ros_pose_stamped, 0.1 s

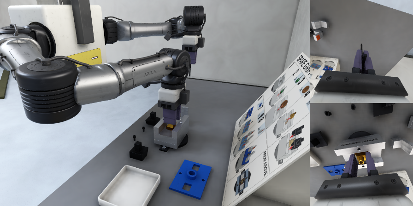R 503 -117 78, 0 -1 -100, 4 100 -1, 25. L 470 200 186, 0 0 -100, 0 100 0, 5. Base. Camera 701 -684 390, -38 83 -40, 91 41 -2
right_pose: {position: {x: 0.5026, y: -0.1168, z: 0.0782}, orientation: {x: -0.018, y: -1.000, z: 0.003, w: 0.001}}
right_gripper: {position: 0.0249}
left_pose: {position: {x: 0.4704, y: 0.2002, z: 0.1858}, orientation: {x: -0.002, y: 1.000, z: 0.000, w: 0.002}}
left_gripper: {position: 0.0045}
base: {forward: 0.0000, left: 0.0000, turn_left: 0.000}

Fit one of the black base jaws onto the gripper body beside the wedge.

right_pose: {position: {x: 0.5026, y: -0.1168, z: 0.0882}, orientation: {x: -0.019, y: -1.000, z: 0.002, w: 0.000}}
left_pose: {position: {x: 0.4707, y: 0.2000, z: 0.1859}, orientation: {x: -0.002, y: 1.000, z: 0.000, w: 0.002}}
left_gripper: {position: 0.0000}
